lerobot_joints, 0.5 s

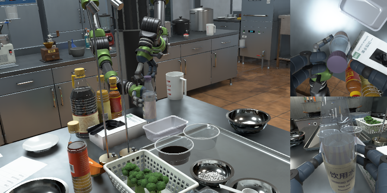R joints -30 27 42 98 -50 -15, 647 233 115, 76 63 -17, 64 -77 0, 53, tips 0 -33 144, 12 37 146, -12 36 146. L joints 4 27 93 15 -86 159, 653 233 217, -6 2 -100, 93 -36 -6, 40, tips 0 28 129, 12 -29 131, -12 -28 131. Torso joints 685. Camera 1930 501 584, -92 -20 -32, -19 98 -6
{"right_j1.pos": -30.4, "right_j2.pos": 26.9, "right_j3.pos": 42.4, "right_j4.pos": 98.0, "right_j5.pos": -49.9, "right_j6.pos": -15.0, "right_grip.pos": 42, "right_thumb_x.pos": 0.0, "right_thumb_y.pos": -33.1, "right_thumb_z.pos": 144.0, "right_index_x.pos": 11.5, "right_index_y.pos": 36.9, "right_index_z.pos": 146.2, "right_middle_x.pos": -11.5, "right_middle_y.pos": 36.4, "right_middle_z.pos": 146.3, "left_j1.pos": 3.6, "left_j2.pos": 26.7, "left_j3.pos": 93.1, "left_j4.pos": 14.5, "left_j5.pos": -85.9, "left_j6.pos": 158.7, "left_grip.pos": 31, "left_thumb_x.pos": 0.0, "left_thumb_y.pos": 28.3, "left_thumb_z.pos": 129.1, "left_index_x.pos": 11.5, "left_index_y.pos": -28.6, "left_index_z.pos": 130.7, "left_middle_x.pos": -11.5, "left_middle_y.pos": -28.0, "left_middle_z.pos": 131.1, "t1.pos": 685.1}

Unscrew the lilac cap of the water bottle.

{"right_j1.pos": -30.3, "right_j2.pos": 26.8, "right_j3.pos": 42.3, "right_j4.pos": 98.0, "right_j5.pos": -49.9, "right_j6.pos": -14.9, "right_grip.pos": 30, "right_thumb_x.pos": 0.0, "right_thumb_y.pos": 2.5, "right_thumb_z.pos": 131.6, "right_index_x.pos": 11.5, "right_index_y.pos": 2.3, "right_index_z.pos": 135.3, "right_middle_x.pos": -11.5, "right_middle_y.pos": 2.7, "right_middle_z.pos": 135.4, "left_j1.pos": 7.2, "left_j2.pos": 33.1, "left_j3.pos": 82.4, "left_j4.pos": 38.3, "left_j5.pos": -106.1, "left_j6.pos": 111.9, "left_grip.pos": 32, "left_thumb_x.pos": 0.0, "left_thumb_y.pos": 28.9, "left_thumb_z.pos": 129.3, "left_index_x.pos": 11.5, "left_index_y.pos": -28.1, "left_index_z.pos": 130.7, "left_middle_x.pos": -11.5, "left_middle_y.pos": -28.6, "left_middle_z.pos": 131.0, "t1.pos": 685.1}
